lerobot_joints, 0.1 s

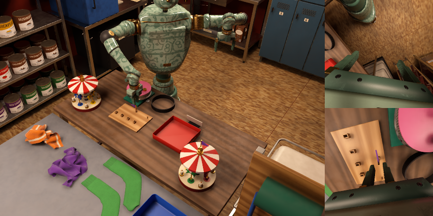R joints -66 143 38 93 123 -59 14, 490 -283 101, 0 0 -100, -69 72 -1, 23. L joints 118 79 -88 125 160 -137 101, 327 357 342, 0 0 -100, 0 100 0, 110. Torso joints 399. Base. Camera 2010 -399 1352, -74 15 -65, 19 98 1
{"right_j1.pos": -66.0, "right_j2.pos": 143.2, "right_j3.pos": 37.5, "right_j4.pos": 92.8, "right_j5.pos": 123.4, "right_j6.pos": -58.9, "right_j7.pos": 14.0, "right_grip.pos": 21, "left_j1.pos": 117.7, "left_j2.pos": 79.4, "left_j3.pos": -88.1, "left_j4.pos": 125.2, "left_j5.pos": 160.5, "left_j6.pos": -137.4, "left_j7.pos": 100.7, "left_grip.pos": 100, "t1.pos": 399.3, "forward.pos": 0.0, "left.pos": 0.0, "turn_left.pos": 0.0}

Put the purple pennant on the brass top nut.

{"right_j1.pos": -66.6, "right_j2.pos": 143.4, "right_j3.pos": 37.5, "right_j4.pos": 92.3, "right_j5.pos": 123.2, "right_j6.pos": -58.4, "right_j7.pos": 14.3, "right_grip.pos": 21, "left_j1.pos": 117.7, "left_j2.pos": 79.4, "left_j3.pos": -88.1, "left_j4.pos": 125.2, "left_j5.pos": 160.5, "left_j6.pos": -137.4, "left_j7.pos": 100.7, "left_grip.pos": 100, "t1.pos": 399.3, "forward.pos": 0.0, "left.pos": 0.0, "turn_left.pos": 0.0}
